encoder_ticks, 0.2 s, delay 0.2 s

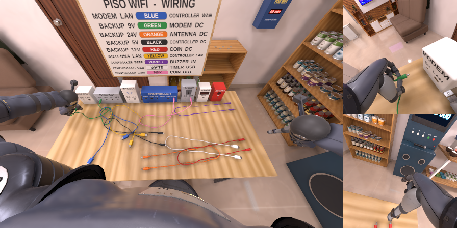R joints 95 78 -113 128 -138 92 -34, 450 -421 163, 34 3 -94, 10 -100 0, 72, tips 15 -12 123, 15 106 124, 6 43 74, -10 40 66, -21 39 60. L joints 87 82 -123 82 -132 60 -45, 420 697 46, 26 7 -96, 26 -97 0, 0, tips 18 -36 105, 19 -57 107, 6 -45 62, -10 -43 56, -22 -42 51. Torso joints 722. Base. Head 13 54. Camera 120 17 623, 57 13 -81, 22 -97 0
3128,2937,767,3503,473,3098,1665,72,15,-12,123,15,106,124,6,43,74,-10,40,66,-21,39,60,3038,2984,650,2981,544,2726,1541,0,18,-36,105,19,-57,107,6,-45,62,-10,-43,56,-22,-42,51,722,0,0,2048,2195,2666

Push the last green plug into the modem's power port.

3128,2938,767,3504,472,3099,1665,72,15,-12,123,16,106,124,6,43,74,-10,40,66,-21,39,60,3002,2858,662,2808,676,2744,1466,0,19,-46,100,20,-47,102,6,-45,63,-10,-42,56,-21,-41,51,722,0,0,2048,2196,2666
